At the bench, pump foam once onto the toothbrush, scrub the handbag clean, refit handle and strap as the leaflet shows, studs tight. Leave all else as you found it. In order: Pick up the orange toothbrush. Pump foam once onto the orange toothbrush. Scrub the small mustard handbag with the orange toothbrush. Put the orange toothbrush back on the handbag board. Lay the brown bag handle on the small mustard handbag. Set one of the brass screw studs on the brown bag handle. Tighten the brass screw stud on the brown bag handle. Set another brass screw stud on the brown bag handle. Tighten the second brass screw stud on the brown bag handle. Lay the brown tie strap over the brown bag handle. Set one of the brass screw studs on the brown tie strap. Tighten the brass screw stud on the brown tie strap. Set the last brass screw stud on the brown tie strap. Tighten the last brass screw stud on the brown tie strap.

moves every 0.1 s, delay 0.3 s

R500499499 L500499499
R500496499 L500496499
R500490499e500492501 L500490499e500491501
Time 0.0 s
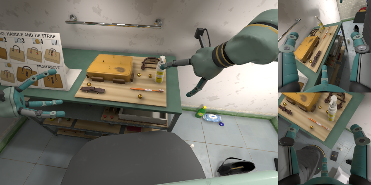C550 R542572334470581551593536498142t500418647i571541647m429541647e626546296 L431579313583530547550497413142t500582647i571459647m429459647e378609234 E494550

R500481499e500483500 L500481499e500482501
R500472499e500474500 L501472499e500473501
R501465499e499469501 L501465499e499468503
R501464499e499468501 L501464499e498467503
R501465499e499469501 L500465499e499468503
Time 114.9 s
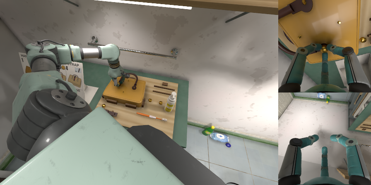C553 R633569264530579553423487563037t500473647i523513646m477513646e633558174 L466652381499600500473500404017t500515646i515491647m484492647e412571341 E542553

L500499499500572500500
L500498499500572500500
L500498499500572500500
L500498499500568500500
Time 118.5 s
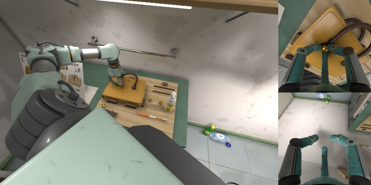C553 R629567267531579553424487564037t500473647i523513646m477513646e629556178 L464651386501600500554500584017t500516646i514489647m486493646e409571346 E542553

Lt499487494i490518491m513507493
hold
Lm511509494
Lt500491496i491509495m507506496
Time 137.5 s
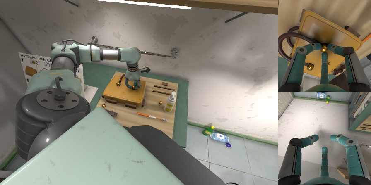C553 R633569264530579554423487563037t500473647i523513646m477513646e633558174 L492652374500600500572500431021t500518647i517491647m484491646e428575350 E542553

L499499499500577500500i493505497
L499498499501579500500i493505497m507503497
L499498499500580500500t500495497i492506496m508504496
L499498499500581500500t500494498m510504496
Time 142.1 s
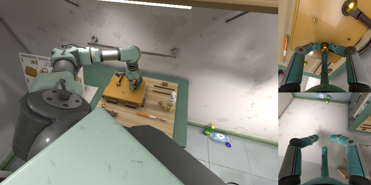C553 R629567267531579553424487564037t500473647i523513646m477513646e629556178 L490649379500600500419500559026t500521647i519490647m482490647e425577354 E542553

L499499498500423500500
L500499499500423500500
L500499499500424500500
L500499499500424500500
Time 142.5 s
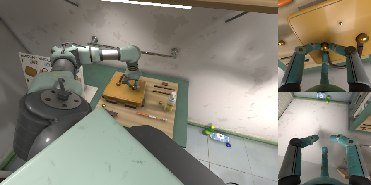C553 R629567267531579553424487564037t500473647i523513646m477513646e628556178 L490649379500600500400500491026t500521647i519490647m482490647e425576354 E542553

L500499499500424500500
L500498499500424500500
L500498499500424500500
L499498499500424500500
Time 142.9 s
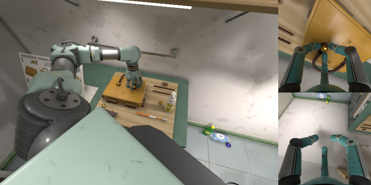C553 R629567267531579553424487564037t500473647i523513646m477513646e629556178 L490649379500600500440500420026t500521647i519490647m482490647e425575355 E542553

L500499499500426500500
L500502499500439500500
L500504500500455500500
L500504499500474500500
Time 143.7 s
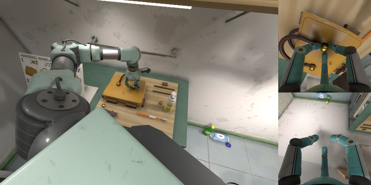C553 R629567267531579553424487564037t500473647i523513646m477513646e628556178 L490650379500600500569500427026t500521647i518490646m482490647e426574355 E542553

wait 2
Lt500496500i497501501m504502500
Lt500495500i496501500
Lt500495500i496502500m504503500
Lt500495500i500499500m501500500
Lt500498499i496502498m504502498
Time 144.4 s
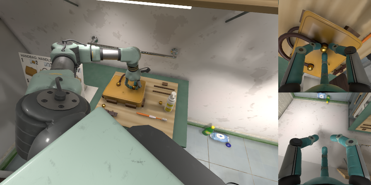C553 R629567267531579553424487564037t500473647i523513646m477513646e628556178 L490650379500600500571500430023t500520647i517491647m483490647e426574355 E542553

Lt500495497i492504496m508504496
Lt500493496i488507494m511507494
Li489506495m511506495
L500499499500504500500
L499498499500524500500m510505495
L499498499500548500500
L499498499500567500500
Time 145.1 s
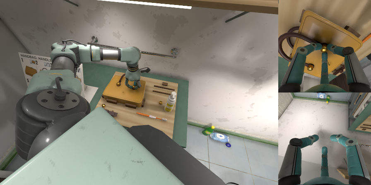C553 R629567267531579553424487564037t500473647i523513646m477513646e628556178 L490650379500600500571500430018t500516646i515492646m485492646e426574355 E542553

L499499499500577500500
L499499499500579500500
L499499499500581500500
L499499499500581500500
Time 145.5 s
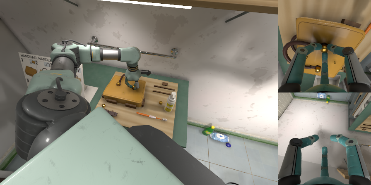C553 R629567267531579553424487564037t500473647i523513646m477513646e628556178 L490650379500600500540500408018t500516646i515492646m485492646e426574355 E542553

L500498499500581500500
L500498499500581500500
L500498499500580500500
L499499499500580500500m511504495
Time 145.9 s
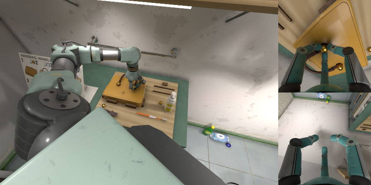C553 R629567267531579553424487564037t500473647i523513646m477513646e628556178 L490651379500600500456500410018t500516646i515491646m485492646e425575355 E542553

L499499499500580500500
L499499499500581500500
L500499499500581500500
L500499499500581500500
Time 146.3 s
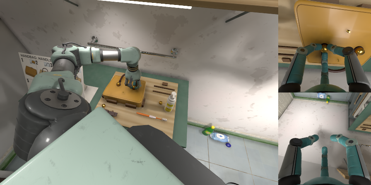C553 R629567267531579553424487564037t500473647i523513646m477513646e629556178 L490651379500600500401500487018t500516646i515491646m485492646e425577354 E542553

L500498499500581500500
L500498499500581500500
L500499499500581500500
L500499499500581500500i491506495m511503495
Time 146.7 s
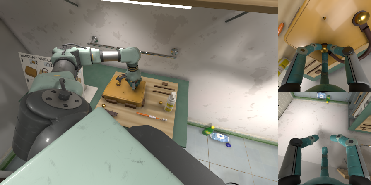C553 R629567267531579553424487564037t500473647i523513646m477513646e628556178 L490651379500600500427500568018t500516646i515492646m485492646e425578354 E542553

L500499499500581500500
L500498499500581500500
L500498499500580500500
L499498498500580500500
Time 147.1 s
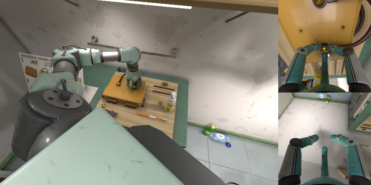C553 R629567267531579553424487564037t500473647i523513646m477513646e628556178 L490651379500600500495500600018t500517646i515492646m485492646e425579353 E542553

L499499498500576500500
L499498499500557500500
hold
L499498499
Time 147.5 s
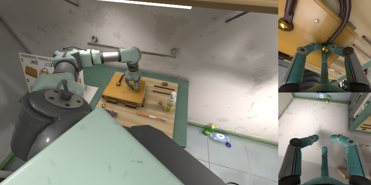C553 R629567267531579553424487564037t500473647i523513646m477513646e628556178 L490651379500600500580500560018t500517646i516492646m485491646e425580353 E542553

hold
hold
hold
Lt500496499i495503498m505502498
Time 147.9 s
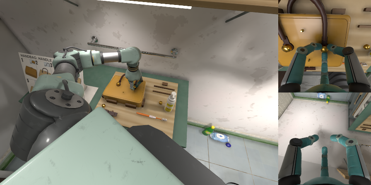C553 R629567267531579553424487564037t500473647i523513646m477513646e628556178 L490651379500600500597500525018t500517646i516492646m485491646e425581353 E542553

L499498499500498500500t500501500i499500500m501500500
L499496499500492500500t500501500i501499500m499499500
L499494499500482500500t500503500i502499500m498498500
L500494499500463500500i502498499m498498499
L500495499501445500500m498499500
L500497500501432500500t500501500i501499500
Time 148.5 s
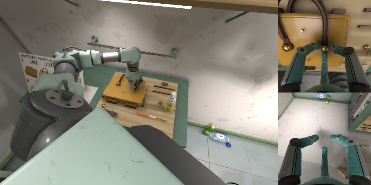C553 R629567267531579553424487564037t500473647i523513646m477513646e628556178 L490650379500600500595500531022t500519647i517491647m484490647e425580353 E542553

L499498500501427500500
L499499500500425500500m499500500
L499499499500424500500t500501500i500499500
L499499499500424500500
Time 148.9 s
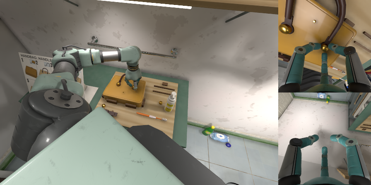C553 R629567267531579553424487564037t500473647i523513646m477513646e629556178 L490649379500600500565500576025t500520647i519490646m482489646e425579353 E542553

L499499499500423500500
L499499498500424500500
L500498499500423500500
L500498499500424500500
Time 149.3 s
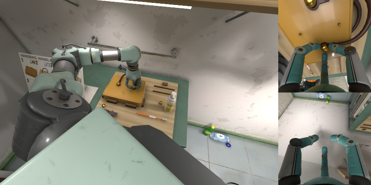C553 R629567267531579553424487564037t500473647i523513646m477513646e629556178 L490649379499600500489500599027t500521647i519489646m482489646e425578354 E542553

L500498499500424500500
L499499499500424500500
L499499499501424500500
L499499499501423500500
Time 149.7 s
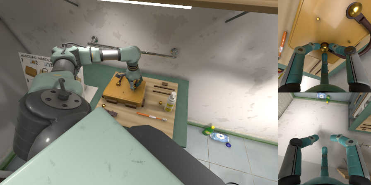C553 R629567267531579553424487564037t500473647i523513646m477513646e629556178 L490649379500600500419500559027t500521647i519489646m482489646e425577354 E542553

L499498499500424500500
L500499498500423500500
L500498499500424500500
L500499499500424500500
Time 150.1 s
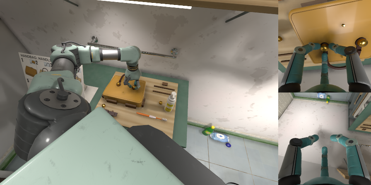C553 R629567267531579553424487564037t500473647i523513646m477513646e628556178 L490649379500600500405500470027t500521647i519489646m482489646e425575354 E542553

L500499499500424500500
L500499499500424500500
L500498499500423500500
L500498499501423500500
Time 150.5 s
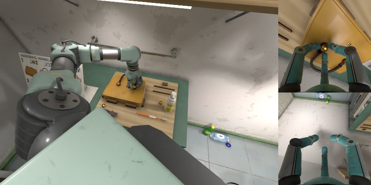C553 R629567267531579553424487564037t500473647i523513646m477513646e629556178 L490649379500600500458500409027t500521647i519489646m482489646e425574355 E542553

L500499499501426500500
L500502499501439500500
L500503499500456499500
L500503499500474499500
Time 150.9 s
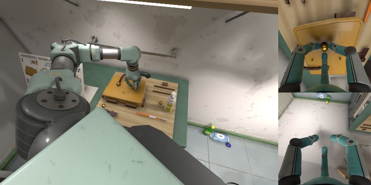C553 R629567267531579553424487564037t500473647i523513646m477513646e628556178 L490649379500600500538500408027t500521647i519489646m482489646e426573355 E542553

hold
hold
Li501499501
hold
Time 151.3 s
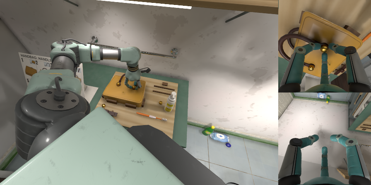C553 R629567267531579553424487564037t500473647i523513646m477513646e628556178 L490650379500600500570500429026t500521647i518490646m482489646e426573355 E542553

hold
Lt500494500i497502501m504502500
hold
Lt500494500i500499500m504502500
L499499499500503500500i501499500m500501500
L499500499500521500500t500496498i494503498m505503498
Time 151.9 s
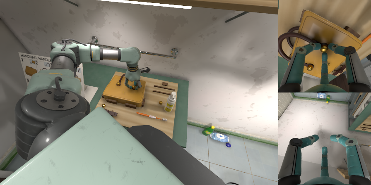C553 R629567267531579553424487564037t500473647i523513646m477513646e628556178 L490650379500600500572500430021t500517647i516491647m484490647e426573355 E542553

L499500499500542500500t500493496i489506495m510506495
L499500500500560500500t500490495i485509493m513507493
L499499499500568500500i487508493
L499499499500571500500
